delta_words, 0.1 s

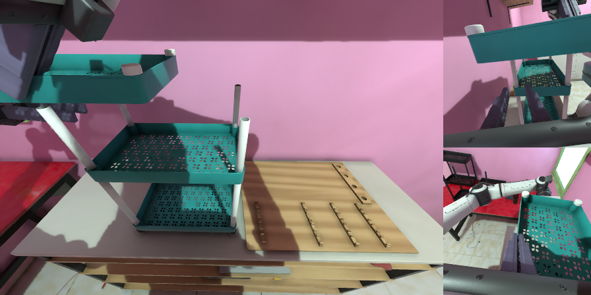R -261 58 198, -77 64 1, 2 0 100, 2. L -366 168 340, 96 21 16, 16 0 -99, 36. Base. Head 0 40. Camera 518, 0 64 77, 100 0 0

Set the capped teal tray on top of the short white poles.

R right 1 down 2 near 1 tipaway 0 close 2 L right 0 B500500500
